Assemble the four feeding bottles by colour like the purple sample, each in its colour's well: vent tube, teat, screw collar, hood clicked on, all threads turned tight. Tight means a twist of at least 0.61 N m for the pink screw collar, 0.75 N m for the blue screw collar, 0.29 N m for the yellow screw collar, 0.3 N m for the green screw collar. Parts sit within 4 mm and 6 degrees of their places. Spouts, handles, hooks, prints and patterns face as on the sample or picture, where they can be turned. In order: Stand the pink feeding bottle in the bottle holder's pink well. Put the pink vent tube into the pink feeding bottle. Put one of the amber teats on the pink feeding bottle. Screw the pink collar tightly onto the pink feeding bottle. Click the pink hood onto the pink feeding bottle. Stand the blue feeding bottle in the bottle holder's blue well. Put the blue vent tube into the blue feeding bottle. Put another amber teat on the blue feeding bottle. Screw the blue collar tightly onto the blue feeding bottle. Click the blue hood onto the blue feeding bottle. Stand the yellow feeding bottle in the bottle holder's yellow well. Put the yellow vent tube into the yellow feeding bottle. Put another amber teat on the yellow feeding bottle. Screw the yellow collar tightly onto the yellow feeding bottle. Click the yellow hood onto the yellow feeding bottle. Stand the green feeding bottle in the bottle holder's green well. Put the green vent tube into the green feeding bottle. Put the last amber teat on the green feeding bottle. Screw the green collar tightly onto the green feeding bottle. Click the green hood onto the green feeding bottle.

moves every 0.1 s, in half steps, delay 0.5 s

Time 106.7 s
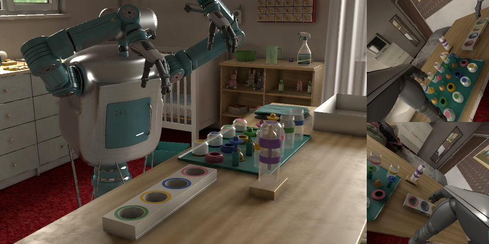C514 R478557573500600500562500421096t515488623i521606624m504606625e397534570 L534538663500600500439500579096t515512623i521394624m504394625e553531733

hold
R500502500 L500502500
Re498498500 Le500498504
Re496494502 Le500494506
R500502500e494488502 Le498490510
Re494486504 L500502500e498486514
Re492484504 Le498484516
Re492482506 Le498482516
Re492480506 Le496480518
Re492478506 L502502498e496478518
Re492476506 Le496476518
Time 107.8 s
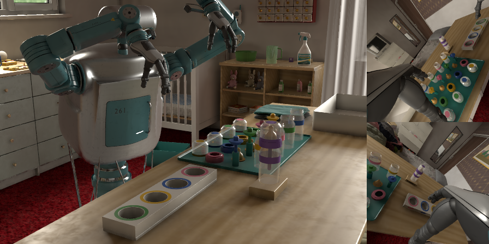C514 R478558573500600500562500421096t515488623i521606624m504606625e396533570 L534538664500600500439500579096t515512623i521394624m504394625e553530734

Re492474508 Le496474520
Re492474508 Le494472520
Re492474508 Le494474518
Re494476506 L500500500e496476516
R500500500e494478506 Le496476514
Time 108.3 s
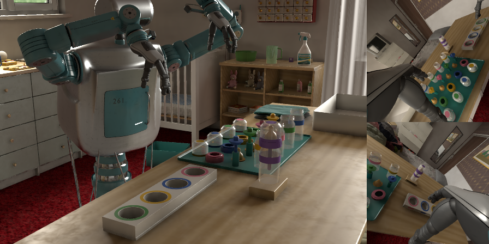C514 R478558573500600500562500421096t515488623i521606624m504606625e394527572 L535539663500600500439500579096t515512623i521394624m504394625e552525739

Re494478506 Le496476514
Re496482506 L498500500e496480512
Re496486504 L500498500e496482508
R500498500 Le498488506
hold
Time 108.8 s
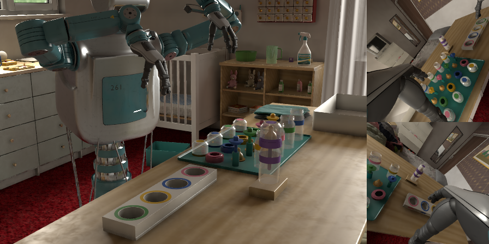C514 R478558573500600500562500421096t515488623i521606624m504606625e392521574 L535539663500600500439500579096t515512623i521394624m504394625e550518743

hold
L500498500
hold
hold
hold
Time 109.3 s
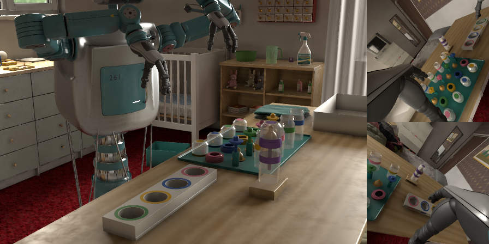C514 R478558573500600500562500421096t515488623i521606624m504606625e391516575 L535538663500600500439500579096t515512623i521394624m504394625e550513746

hold
B501498500
B504494501
B510487501
B515480502
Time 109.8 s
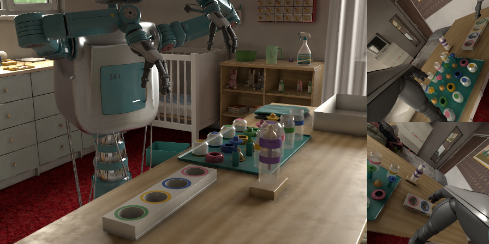C514 R478557573500600500562500421096t515488623i521606624m504606625e391516575 L534538664500600500439500579096t515512623i521394624m504394625e549513746

B520474503
B524468504
B528462504
B531457504
B535453505
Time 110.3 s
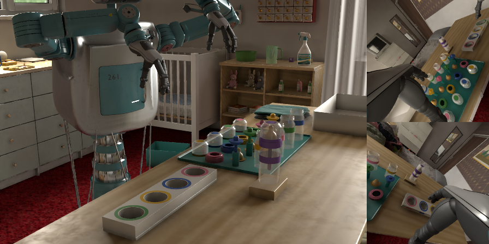C514 R477557569500600500562500421096t515488623i521606624m504606625e390516572 L533538660500600500438500579096t515512623i521394624m504394625e548513743

B537450506
B539448506
B541446506
B542444506
B542444506
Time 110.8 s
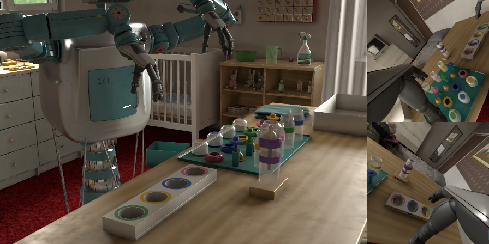C514 R472557545500600500563500422096t515488623i521606624m504606625e386516549 L527538637500600500437500578096t515512623i521394624m504394625e542513723

B541445506
B540446506
B538448506
B536451505
B534455505
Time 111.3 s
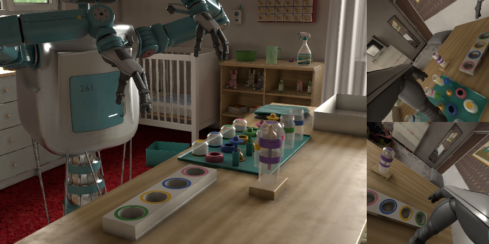C514 R466557511500600500565500424096t515488623i521606624m504606625e380516514 L519538604500600500435500576096t515512623i521394624m504394625e532513691

B531459504
B526464504
B522470503
B518476503
B513483502
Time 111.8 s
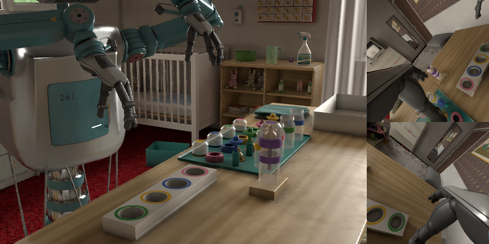C514 R461557477500600500566500425096t515488623i521606624m504606625e374516478 L512538571500600500434500575096t515512623i521394624m504394625e522513658

B508490501
B503496500
hold
hold
hold
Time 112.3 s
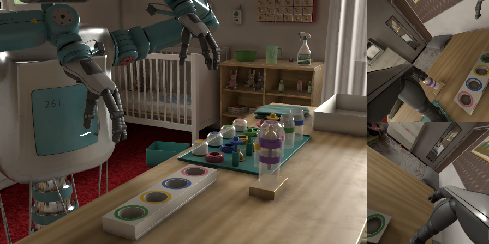C514 R458557457500600500567500426096t515488623i521606624m504606625e371516455 L508538552500600500433500574096t515512623i521394624m504394625e517513637

hold
R506508516502500498500t500502501i500498501m500497500 L516502510500504500500t500498501i500502501m500503500
R511516536504500494500t500508501i500492501m500492500 L533506523500508500500t500492501i500508501m500508500
R515526554510500486500t500511501i500489501m500488500 L555520537500518500500t500489501i500511501m500512500
R517530560518502480500t500512500i500488500m500488500 L571534546500528500500t500488500i500513500m500512500
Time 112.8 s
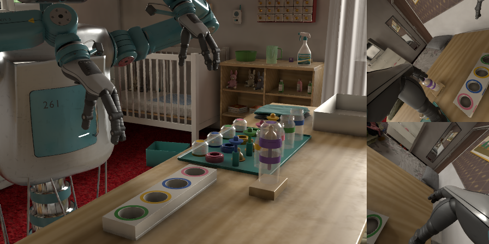C514 R458557456500600500567500426096t515488623i521606624m504606625e371516452 L508538551500600500433500574096t515512623i521394624m504394625e516513634

R515530558523502475500t500506501i500498500m500499500 L581544552500534500500t500488500i500511500m500512500
R515528554525502473500t501521500i500487501m500494500 L583550554500534500500t500495500i500502500m500503500
R515530554525500473500t500502500i500499500m500499500 L583552554500534498500t500487500i500508500m500505499
R515530552525500473500t500516499i500489500m500493500e488540496 L583552554500534498500t500497500i500502500m500502500
R515530552523502473500t499492499i500503499m500499500e488542496 L583552554500536498500t500496500i500504500m500505500
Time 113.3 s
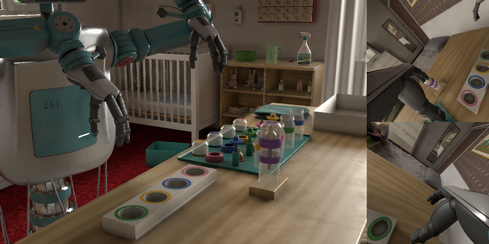C514 R460561464507600505567499426084t515497624i521596626m504597625e372518451 L516541556500600500440500580084t515503624i521404626m504403625e515519641

R513530554525502473500m500499500e490548498 L583554554502536498500t500493500i500505500
R513530554525502473500 L583556552502534498500t501477497i500515499m500508499
R515530552525502473500 L581558552500534498500t500497500i500502500m500501500
R515532554523502471500i500501500 L579558552500534498500t500507500i500496500m500500501
R515532554523500471500 L577560550500532498500t499514501m500498501
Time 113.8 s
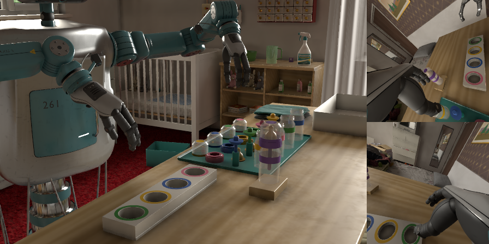C514 R465569479531591526566499425061t515512625i521586626m504590625e370528450 L538554570499600500468500595062t515490624i521414626m504412625e507531654

R515532554525500473500 L573562546502530498500
R517532554525502473500 L565562542502526498500
R517534554523502473500e501584530 L549556533500518498500
R517534552523502473500e497586538 L535546523500508498500
R519536552525502471500e495592548 L520534512
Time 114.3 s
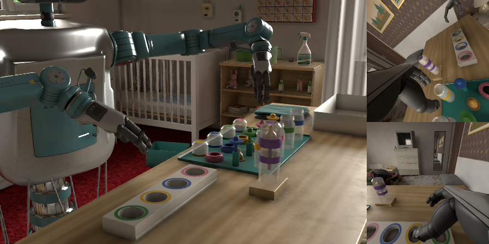C514 R470576495553573543564499424072t515503624i521590625m504590625e369544450 L560569584499600500498500600053t516485624i521418626m504416625e508532653

R523540553523502471500 L508524504
R531550557521502476500
R537556559516500480500 L502504502
R537554551508500488500
R533546539e525538549 L500500500500502500500
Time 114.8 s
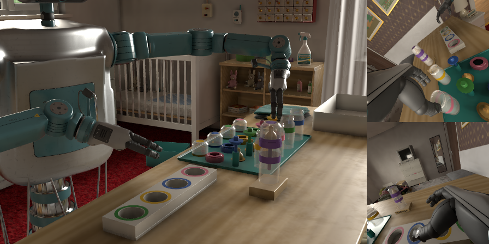C514 R475584509569546556563500423072t515503624i521590625m504590625e369566457 L573584593500600500515500599059t515490624i521416625m504416626e515531643

R527534527e525520531
R520526518e517514522
R510514510e508508512
hold
hold
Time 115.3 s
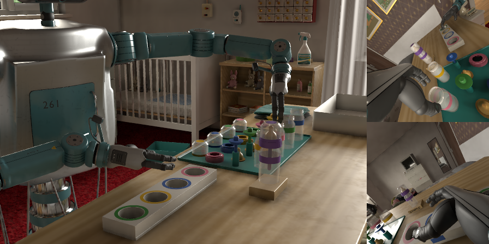C514 R484596524575526561563500422072t515503624i521590625m504590625e370588475 L574586593500600500515500599059t515490624i521416625m504416626e515531641

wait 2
L500510498
L500520498
L500524500
L500522500e502496498
L500520500500498500500
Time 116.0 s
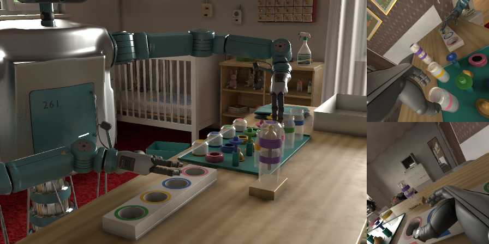C514 R488601527575526561563500422072t515503624i521590625m504590625e374592480 L574586593500600500516500599059t515490624i521416625m504416626e516531641

L500516500
hold
hold
hold
hold
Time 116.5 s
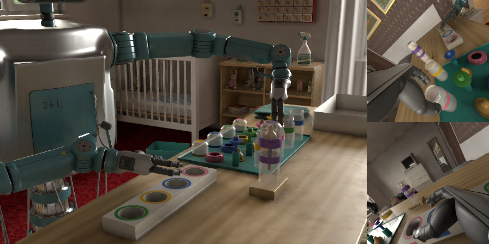C514 R488601527575526561563500422072t515503624i521590625m504590625e374592480 L574591593500600500516500599059t515490624i521416625m504416626e516531641

hold
Lt500494500i500505500m500505500
hold
Lt500494500i500505500m500505500
Lt500496500i500505500m500506500
Lt500496500i500505500m500506500
Li500505500m500506500
Lt500496500i500505500m500506500
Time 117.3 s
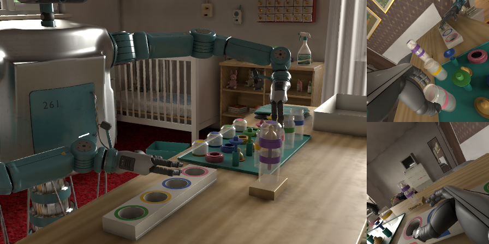C514 R487601527575526561563500422072t515503624i521590625m504590625e374592480 L573593593500600500515500599057t515489624i521417625m504417626e516532640

Lt500501500i500505500m500501500
Lt500498499i500502499m500502499
Lt500491499i500504499m500503499
Lt501483497i500507498m500505498
Lt501482497i500509498
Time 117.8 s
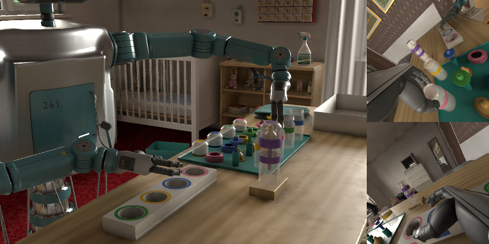C514 R487601527575526561563500422072t515503624i521590625m504590625e374592480 L573593593500600500515500599042t515483624i521425625m504426626e516532640

L500494500i500510498m500507498
L500482500
L500464500i499510498
L500444498
L498424498
